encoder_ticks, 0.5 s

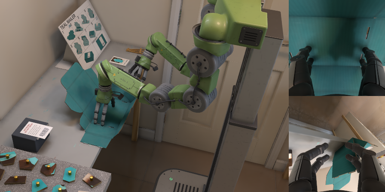R joints 26 -16 23 101 88 -128 -92, 439 -189 61, 30 58 -76, -60 73 32, 42, tips 18 -29 147, 18 29 147, -18 32 147, -18 -29 147. L joints -19 -2 51 48 41 -120 -31, 509 50 15, 1 0 -100, 1 100 0, 126, tips 18 74 147, 18 -74 147, -18 -74 147, -18 74 147. Torso joints 728. Base. Camera 62 1290 1135, 16 -78 -61, -96 -26 7
2341,1869,2313,3192,3048,590,1006,42,18,-29,147,18,29,147,-18,32,147,-18,-29,147,1832,2028,2624,2599,2511,686,1695,126,18,74,147,18,-74,147,-18,-74,147,-18,74,147,728,0,0,2048

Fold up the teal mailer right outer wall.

2285,1877,2372,3103,3125,528,1316,27,18,-21,146,18,20,146,-18,22,146,-18,-20,146,1832,2026,2609,2599,2502,702,1684,117,18,72,148,18,-73,147,-18,-70,148,-18,72,148,727,0,0,2048
